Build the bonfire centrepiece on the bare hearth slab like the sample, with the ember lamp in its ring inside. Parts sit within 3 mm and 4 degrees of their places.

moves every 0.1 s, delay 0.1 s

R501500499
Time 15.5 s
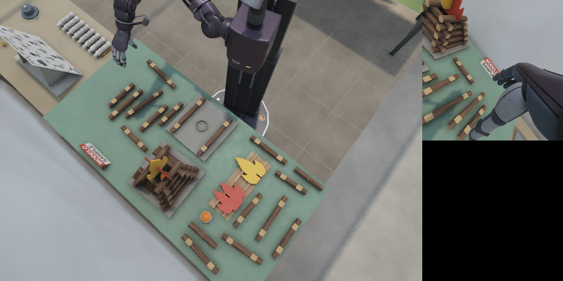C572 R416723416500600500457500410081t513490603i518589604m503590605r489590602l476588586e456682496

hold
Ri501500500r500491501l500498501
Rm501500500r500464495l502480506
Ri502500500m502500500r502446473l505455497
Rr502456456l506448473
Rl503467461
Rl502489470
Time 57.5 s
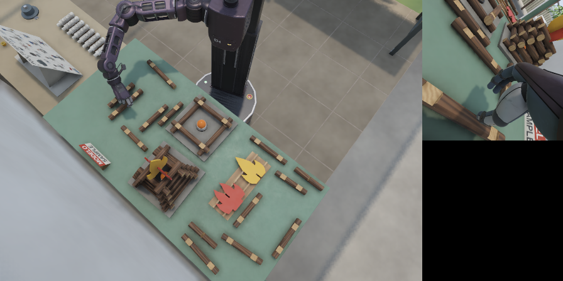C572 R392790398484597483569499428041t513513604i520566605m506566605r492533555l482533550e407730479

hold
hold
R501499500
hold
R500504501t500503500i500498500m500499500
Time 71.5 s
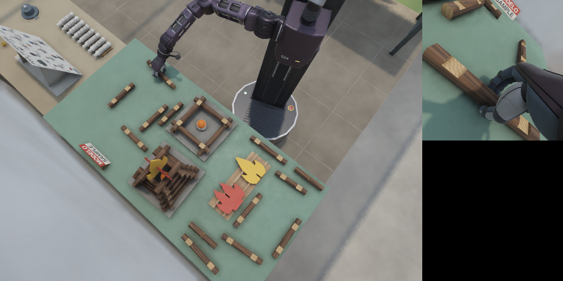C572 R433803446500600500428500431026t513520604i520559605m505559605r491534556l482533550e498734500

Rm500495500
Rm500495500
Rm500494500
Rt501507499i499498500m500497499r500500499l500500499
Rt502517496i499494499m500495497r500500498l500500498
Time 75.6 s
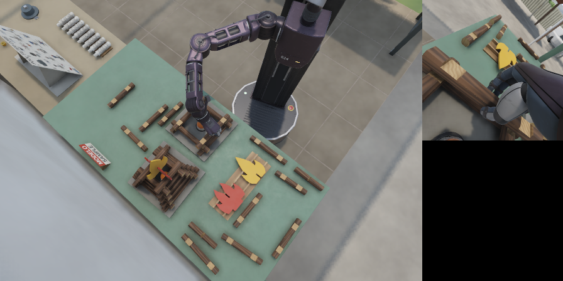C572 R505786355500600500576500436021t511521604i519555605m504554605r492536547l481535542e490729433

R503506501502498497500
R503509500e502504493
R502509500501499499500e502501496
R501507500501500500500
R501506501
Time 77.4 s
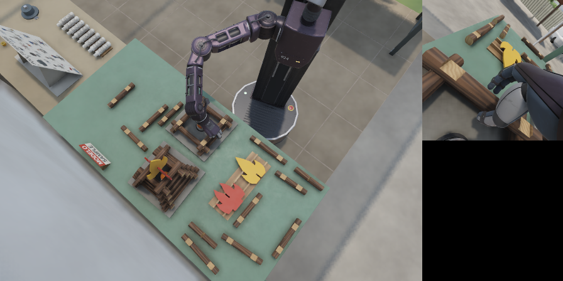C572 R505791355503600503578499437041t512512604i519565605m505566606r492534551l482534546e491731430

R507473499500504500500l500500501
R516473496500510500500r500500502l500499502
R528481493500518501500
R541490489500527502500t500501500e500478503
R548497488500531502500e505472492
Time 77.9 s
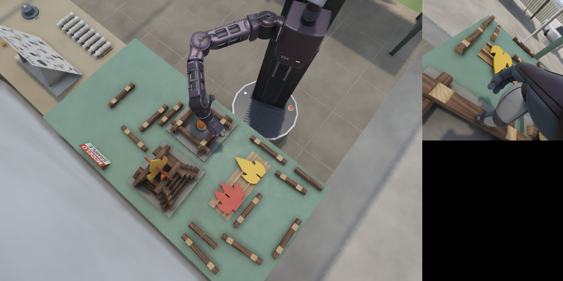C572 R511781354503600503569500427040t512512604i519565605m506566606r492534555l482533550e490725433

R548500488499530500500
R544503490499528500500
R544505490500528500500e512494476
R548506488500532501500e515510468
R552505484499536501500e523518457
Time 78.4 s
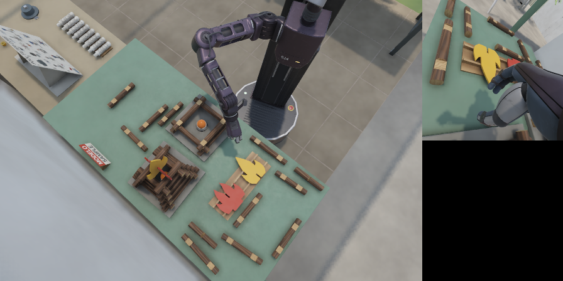C572 R533782349502600502526501403040t512513604i519565605m506566606r492534556l482533550e495714425

R557505482498539501500e538512445
R560507482498540501500e553502439
R560510483499540501500e567494439
R557513485500537501500e577492445
R544515489499529501500e567494461
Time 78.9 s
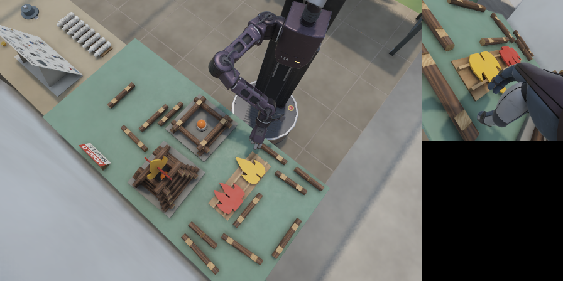C572 R564786339501600500457501410040t512513604i519565605m506566606r492534556l482533550e524717393

R528516494499519501500e548498477
R513510497499510501500e526500489
hold
R501500501
hold
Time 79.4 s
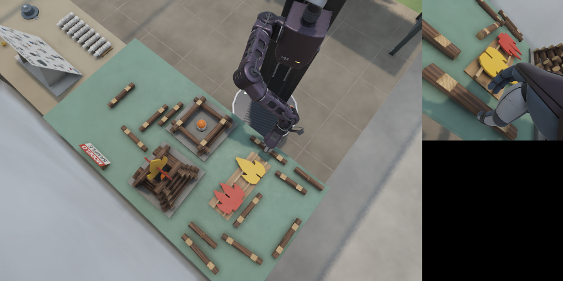C572 R574791337500600500436500423040t512513604i519565605m506566606r492534556l482533550e537716387

hold
R501511500t501503500i500499500m500498499
R501522499501499500500t501510499i500496500m500494499r500500498l501500499
R501527499t500504499i500499500m500497499r499500500l501500500
R501524500t501510499i500495500m500495499r500500498l500501498
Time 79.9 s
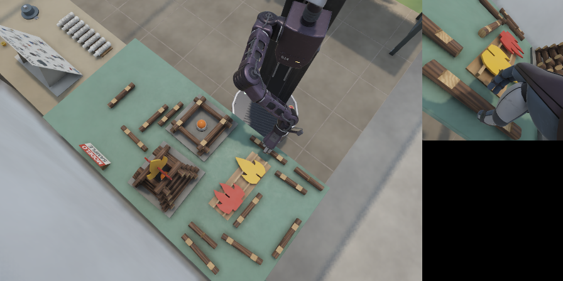C572 R574796337500600500437500422035t513516604i519564605m506564605r492534555l482533550e537719386

R501516501t500502501m500496501r500500501l500500501
R501508501l500500501
Rt499495501i501496501m500496501
Rm500500499
Ri500495500m500501500
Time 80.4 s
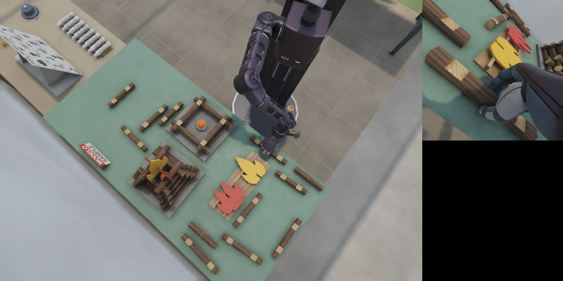C572 R574803337500600501437500422025t513521605i520559605m506558606r492534555l482533550e538725386

Ri500493500
Ri500493499m500501500
Rt500503499i500498499m500499499
Rt501513497i499496498m500495498r500500499l500500499
Rt502522494i498493497m499491497r500500497l500500498
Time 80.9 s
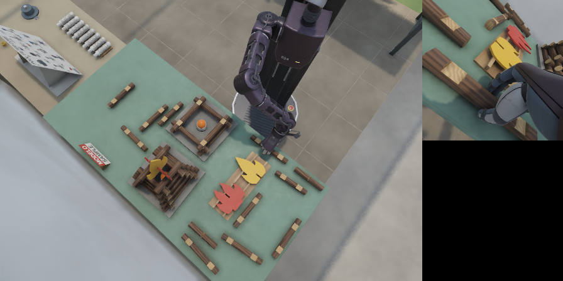C572 R574803337500600501437500422026t512517605i520553605m506558605r492534556l482533550e538725386

Rt503524493i498489496m499490497l501500498
R501492500t503521494i498487495l501500498
R501481501i498486495r500500498l501500498e497485502
R495467504r500500498e492473505
R486455510i498487496r500500498l500500498e485455512
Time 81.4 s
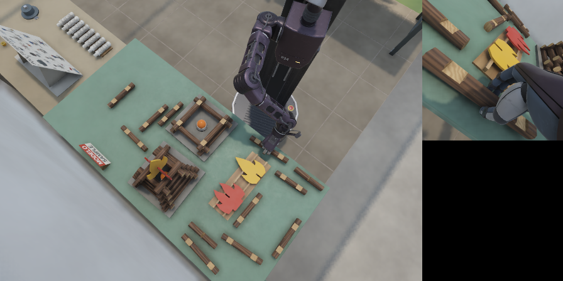C572 R574800337500600501437500422021t512521604i520554605m505555604r492534552l483533547e538723386

R473454518e476453519
R460463527500501500500r500500498l500500498e468455527
R452476533e463463533
R447485535e459474537
R446491536r500501498l500501499e453487542
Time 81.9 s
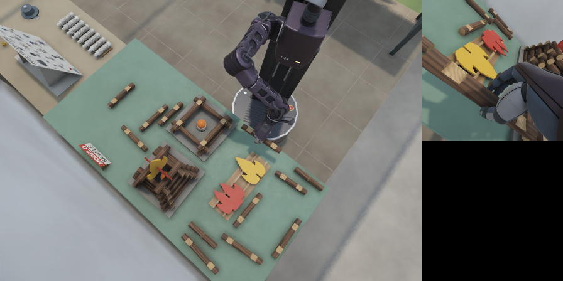C572 R559782346500600500437500422021t512521604i520554605m505555604r492534550l482533545e525702396

R445493537501501500500e450497547
R445494537e452500553
R445493536
R446494536r499501499l500501499e457513565
R447494536e460525570
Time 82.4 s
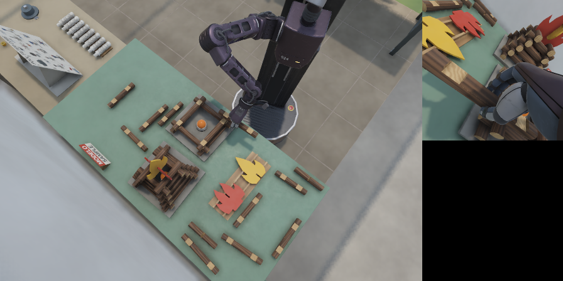C572 R531778364500600500436500423021t512521604i520554605m505555604r492535548l482534544e502699421

R448498535500501500500e466535573
R450503533e475541571
R458510528e485539558
R472516519501501501500e493528535
R487516509
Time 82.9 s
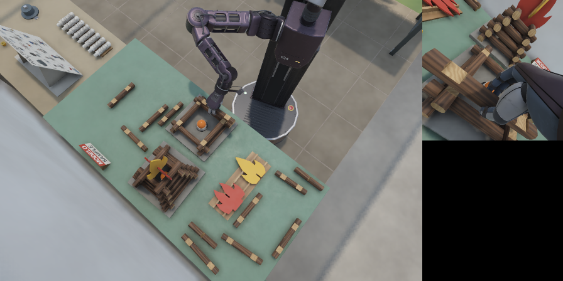C572 R506778380501600500436500423021t512521604i520554605m505555604r491535547l482535543e487715455

hold
R500502500
hold
hold
R501501499500503501500
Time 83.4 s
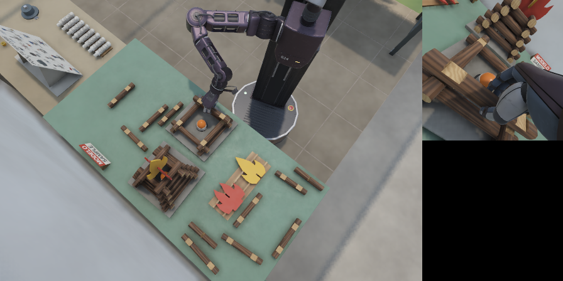C572 R502782382500600500435500424021t512521604i520554605m505555604r491535547l482535543e486719458

R501503498499505502500
R501506498499504502500
R501508500500502501500
R501508500
R501508500
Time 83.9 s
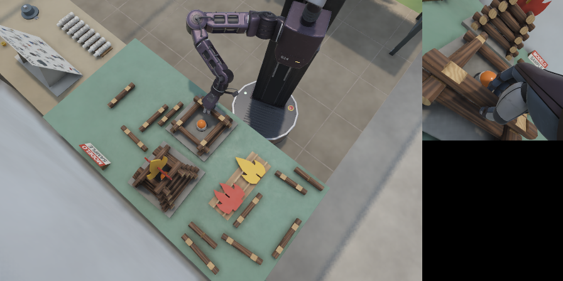C572 R502785382498600500432499427021t512521604i520554605m505555604r491535547l482535543e486720455

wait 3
Rt502516496i499490497m500494498r500501500
R501499500t501506499i500497499m500498499r500501500
R501498500t500499500i500501500m500501500r500499500
Rt500497500i500503500m500503500r500499500
R501499500t500495500i499505500m500505500
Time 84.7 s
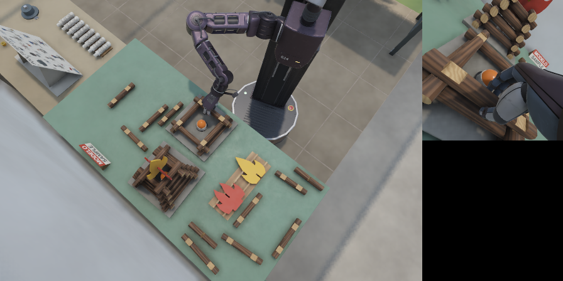C572 R502787382498600500432499427023t512520604i520555606m505556604r491536547l482535543e486720455

Rt501492500i500512500m500510501r500500503l500500502
Rt501494500i500510500m500507501r500499503l500499503
Rt501497500i500506500m500505501r500499506l501498505
Rl500499503
R501500500t500501500l500500503
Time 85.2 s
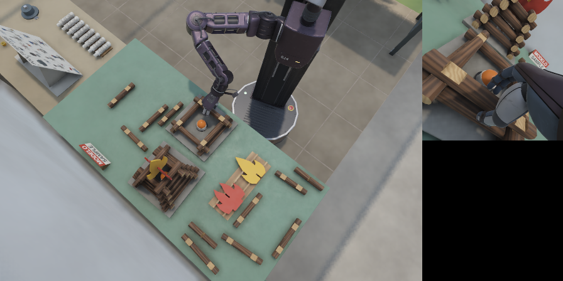C572 R502786382498600500432499427041t513512604i520566606m505565605r492534552l482533547e486720455

Rr500500502l500500501
Rr500500502l501499502
Rl500500501
Rl500500501
hold
R501492500
R501477500
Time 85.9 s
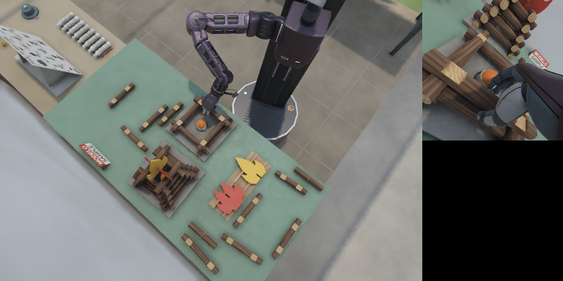C572 R502787382498600500432499427040t513513604i520566606m505566605r492534555l482533550e486720455

R493465502500504500500
R481461505500509500500
R472467508500513499500
R470475509500514499500
R477486507500511500500
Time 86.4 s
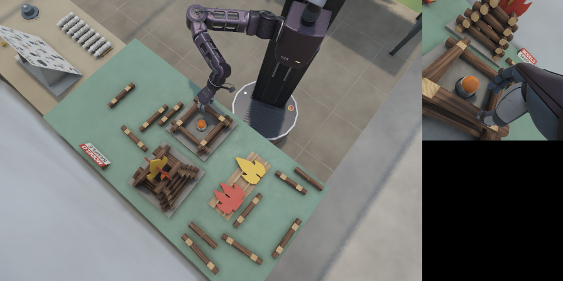C572 R495772384499600500424499435040t513513604i520566606m505566605r492534555l482533550e486718461

R488494503
hold
hold
hold
hold
B506500504
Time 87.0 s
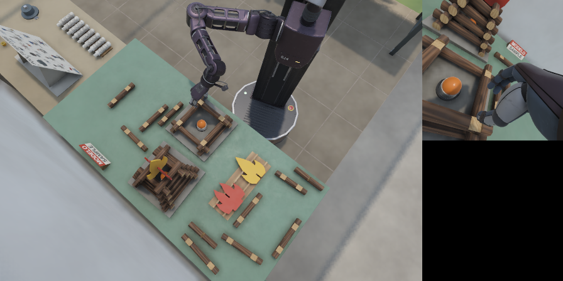C572 R489768385499600500418499442040t513513604i520566606m505566605r492534555l482533550e486718464

B516501511
B527502518
B538504525
B547505532
B555505537
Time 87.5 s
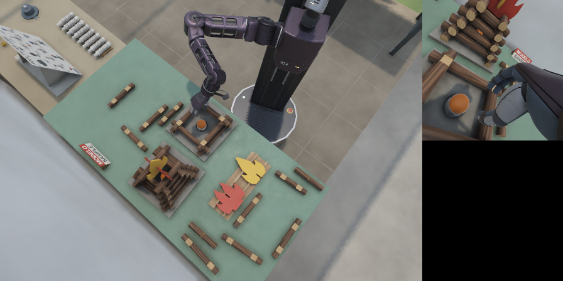C572 R490768366499600500422499437040t513513604i520566606m505566605r492534555l482533550e482718439

B561506541
B565507543
B567507545
B566507545
B565507544
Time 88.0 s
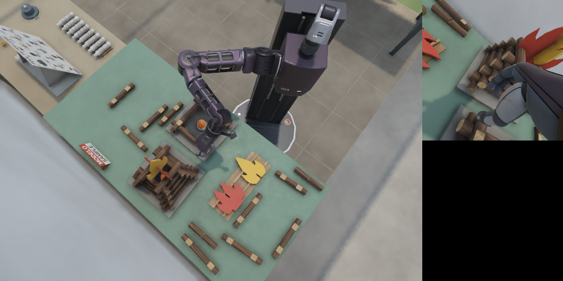C572 R498769321499600500432499427040t513513604i520566606m505566605r492534555l482533550e480718397

B559506540
B553505536
B546504531
B536503524
B526502517
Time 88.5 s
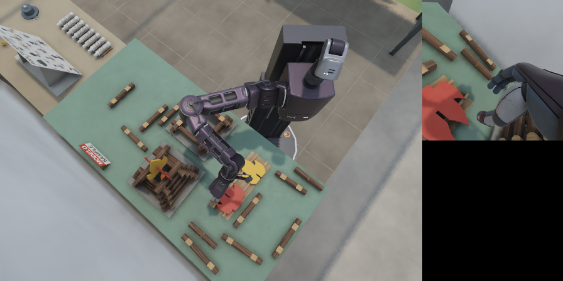C572 R512769276499600500443499418040t513513604i520566606m505566605r492534555l482533550e483718349

B515501510
R501498503
hold
hold
hold
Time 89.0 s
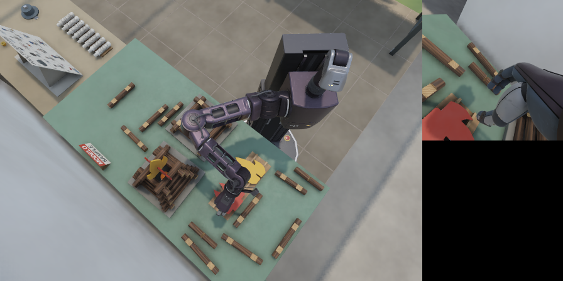C572 R517768266499600500446499416040t513513604i520566606m505566605r492534555l482533550e485718338

hold
R496504490500501500500
R489508480500502500500
R482514466500504500500
R477519456500505500500
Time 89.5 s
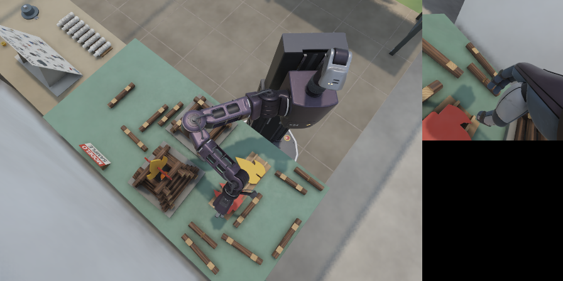C572 R514770263499600500445499417040t513513604i520566606m505566605r492534555l482533550e486718336

R474522449500506500500
R472522448499506500500e520500463
R472522448499506500500
R472521448499506501500
R474522450499506501500
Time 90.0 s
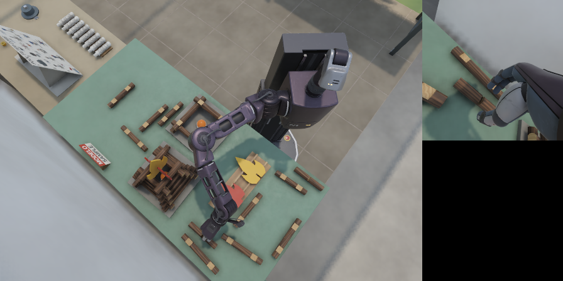C572 R502780239500600501437501422040t513513604i520566606m505566605r492534555l482533550e495718319

R476521454499506501500
R481519464499505500500
R487515475
R493509487
R498503496499501501500
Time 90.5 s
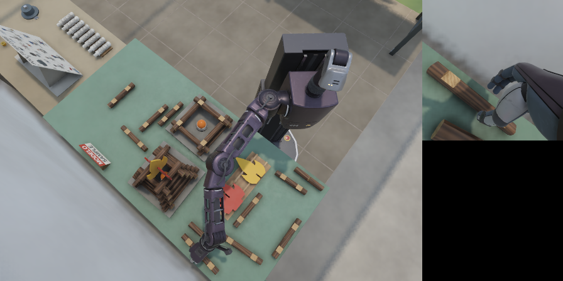C572 R490791217501600501431501428040t513513604i520566606m505566605r492534555l482533550e513730299

hold
hold
hold
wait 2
R501498501
hold
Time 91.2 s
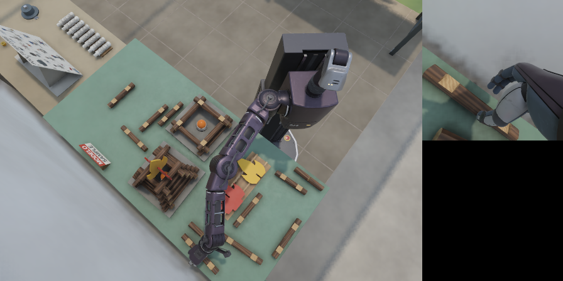C572 R490792217500600501430500429040t513513604i520566606m505566605r492534555l482533550e514730299

hold
hold
R500510502t500503500i500498500m500498500
R500520503499500500500t500510499i500495499m500495499r500500499l501500499
R500525503t500504500i500497500m500498500r500500501l501500500
R500523502t501510498i500494499m500494498r500500498l500500499
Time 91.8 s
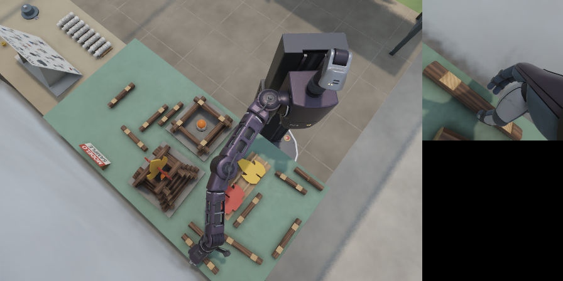C572 R490796217500600500430500429035t513516604i520564605m505564605r492534555l482533550e514733299

R500516502t500503500i500496500m500496500r500500501l500500501
R501507501i500495500m500496500
R501501501t499495501i500497500m500500501r500500501
Rt500498500i500501500
Rt500507498i499497499m500497499r500500499l500500499
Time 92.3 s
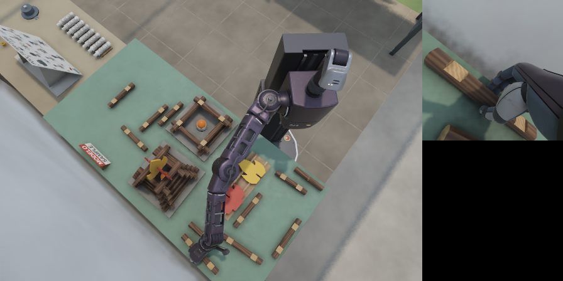C572 R490803217500600500430500429025t513521604i520558605m505559605r492534556l482533550e516737298

Rt501518495i499493498m500492497r500500497l500500498
Rt502522493i499490497m500490496l501500498
Rt502519494i499490497l501500498
Rm500490497r500500498l501500498
Rr500500498
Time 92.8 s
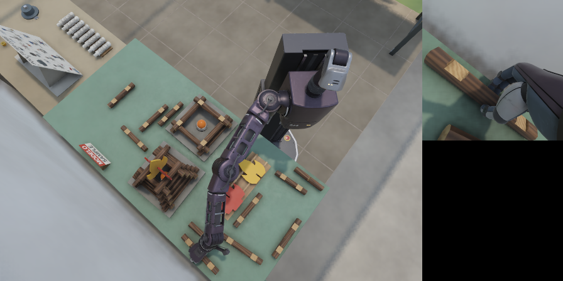C572 R490803217500600500430500429021t513524603i520557605m505557604r492534553l483533548e516737298

Ri499490498r500500498l500500498
R501493501r500500498l500500498
R501483501
R504472507500499500500t502519494r500500498l500500498e484473509
R508463517500498500500e471463519
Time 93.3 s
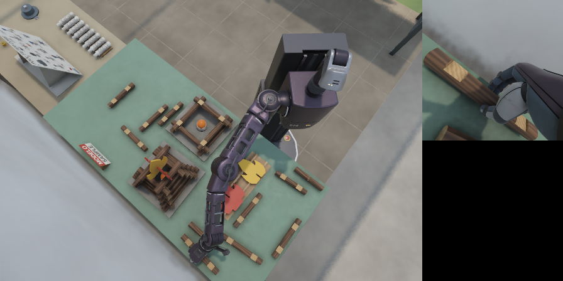C572 R490797217500600500430500428021t513523604i520557605m506557605r492533550l482533545e513733300

R512460528500497500500
R516461534500496500500r500501499l500501499
R517468533
R514477526500497500500
R509486516
